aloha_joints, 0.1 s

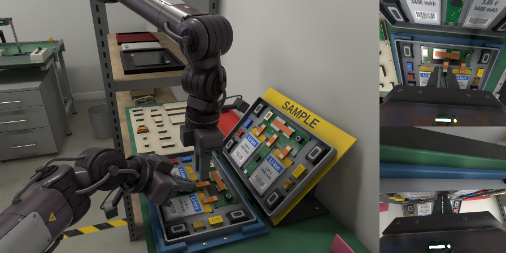R joints 15 19 -73 96 38 -45 26, 471 55 17, 77 26 -58, -30 95 3, 2. L joints 84 16 -108 75 -70 -1 -30, 510 67 41, 0 1 -100, 0 -100 -1, 21. Torso joints 773. Base. Camera 358 -368 399, 24 85 -47, 96 -28 0
[1.459, 0.279, -1.881, 1.311, -1.218, -0.020, -0.526, 0.19, 0.256, 0.323, -1.274, 1.677, 0.655, -0.777, 0.458, 0.02, 0.773, 0.000, 0.000, 0.000]

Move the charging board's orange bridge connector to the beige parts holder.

[1.447, 0.253, -1.882, 1.280, -1.211, -0.020, -0.529, 0.19, 0.252, 0.313, -1.272, 1.636, 0.622, -0.790, 0.468, 0.06, 0.772, 0.000, 0.000, 0.000]
